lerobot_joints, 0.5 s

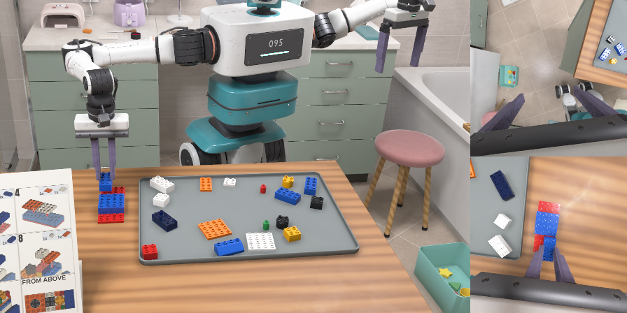R joints 104 116 -97 113 -93 97 19, 234 -562 66, 0 0 -100, -36 -93 0, 25. L joints 139 58 -104 107 -58 109 -129, 364 288 297, 0 0 -100, 0 -100 0, 128. Torso joints 343. Base. Camera 1511 -936 838, -75 45 -48, 49 87 5
{"right_j1.pos": 103.7, "right_j2.pos": 115.7, "right_j3.pos": -96.8, "right_j4.pos": 113.1, "right_j5.pos": -93.4, "right_j6.pos": 97.4, "right_j7.pos": 18.7, "right_grip.pos": 19, "left_j1.pos": 138.6, "left_j2.pos": 58.2, "left_j3.pos": -104.2, "left_j4.pos": 106.5, "left_j5.pos": -57.5, "left_j6.pos": 108.8, "left_j7.pos": -129.4, "left_grip.pos": 100, "t1.pos": 342.6, "forward.pos": 0.0, "left.pos": 0.0, "turn_left.pos": 0.0}

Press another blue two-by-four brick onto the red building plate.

{"right_j1.pos": 102.4, "right_j2.pos": 115.7, "right_j3.pos": -99.7, "right_j4.pos": 112.8, "right_j5.pos": -94.4, "right_j6.pos": 93.4, "right_j7.pos": 18.6, "right_grip.pos": 0, "left_j1.pos": 138.6, "left_j2.pos": 58.2, "left_j3.pos": -104.2, "left_j4.pos": 106.5, "left_j5.pos": -57.5, "left_j6.pos": 108.8, "left_j7.pos": -129.4, "left_grip.pos": 100, "t1.pos": 342.6, "forward.pos": 0.0, "left.pos": 0.0, "turn_left.pos": 0.0}
